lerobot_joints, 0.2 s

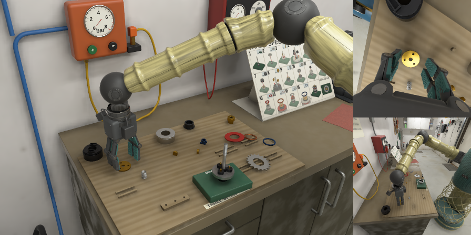R joints 116 19 49 80 -58 -67 55, 869 -79 44, -1 -1 -100, -19 -98 1, 61. Torso joints 591. Camera 251 450 654, 53 -68 -51, -78 -62 1
{"j1.pos": 115.5, "j2.pos": 19.3, "j3.pos": 48.9, "j4.pos": 79.6, "j5.pos": -57.5, "j6.pos": -66.9, "j7.pos": 55.0, "grip.pos": 54, "t1.pos": 590.9}

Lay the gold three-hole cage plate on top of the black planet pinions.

{"j1.pos": 115.2, "j2.pos": 19.1, "j3.pos": 48.6, "j4.pos": 79.5, "j5.pos": -57.8, "j6.pos": -65.9, "j7.pos": 55.2, "grip.pos": 54, "t1.pos": 591.0}
